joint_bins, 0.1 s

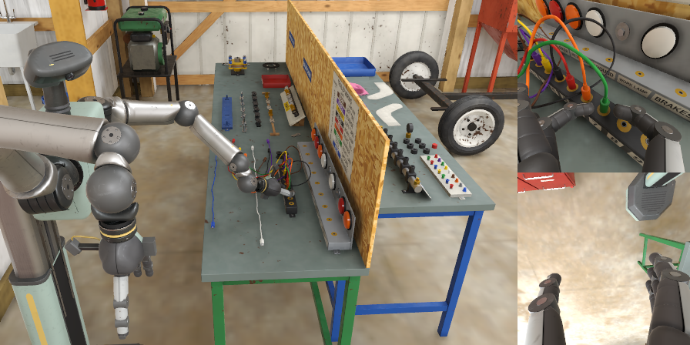R joints 7 143 -18 94 -77 52 -2, 341 -592 435, 0 0 -100, 0 100 0, 126, tips 0 -75 145, 23 74 147, 0 74 147, -23 74 147. L joints 78 37 -113 76 -28 -61 -124, 756 382 57, 73 51 -45, 57 -82 0, 25, tips 0 22 129, 23 -102 129, 0 -21 131, -23 -100 131. Torso joints 821. Base. Camera 537 -1236 1057, 5 87 -49, 100 -6 0

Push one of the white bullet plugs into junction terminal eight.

128 128 128 128 128 128 128 255 128 128 128 128 128 128 128 128 128 128 128 128 127 135 141 144 111 119 134 51 128 128 128 128 128 128 128 128 128 128 128 128 128 128 128 128
